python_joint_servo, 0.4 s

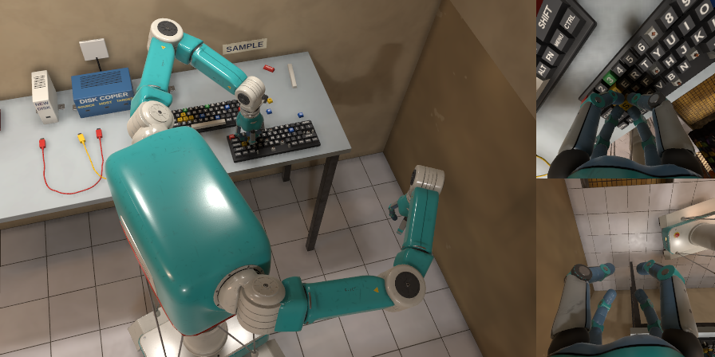R joints 74 39 -56 72 -103 98 107, 565 -210 934, 1 0 -100, -45 89 -1, 44, tips 0 -29 123, 29 0 124, 0 29 123, -29 0 123. L joints 63 77 -73 126 -98 75 47, 361 308 868, 0 -1 -100, 96 -28 1, 11, tips 0 12 122, 12 0 122, 0 -12 122, -13 0 122. Torso joints 426. Base. Camera -177 -582 2194, 32 45 -83, 86 -52 5
right.servo_j([1.296, 0.684, -0.970, 1.250, -1.794, 1.707, 1.867])
right.gripper.move(0.044)
right.move_thumb(0.000, -0.029, 0.123)
right.move_index(0.029, 0.000, 0.124)
right.move_middle(0.000, 0.029, 0.123)
right.move_ring(-0.029, 0.000, 0.123)
left.servo_j([1.107, 1.351, -1.277, 2.202, -1.712, 1.316, 0.820])
left.gripper.move(0.011)
left.move_thumb(0.000, 0.012, 0.122)
left.move_index(0.012, 0.000, 0.122)
left.move_middle(0.000, -0.012, 0.122)
left.move_ring(-0.013, 0.000, 0.122)
torso.move(0.426)
base.move(0.000, 0.000, 0.000)

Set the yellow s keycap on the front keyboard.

right.move_thumb(0.000, -0.028, 0.123)
right.move_middle(0.000, 0.028, 0.123)
left.servo_j([1.096, 1.342, -1.283, 2.193, -1.725, 1.309, 0.821])
left.gripper.move(0.000)
left.move_thumb(0.000, 0.008, 0.121)
left.move_index(0.006, 0.000, 0.120)
left.move_middle(0.000, -0.006, 0.120)
left.move_ring(-0.007, 0.000, 0.120)
base.move(0.000, 0.000, -0.001)
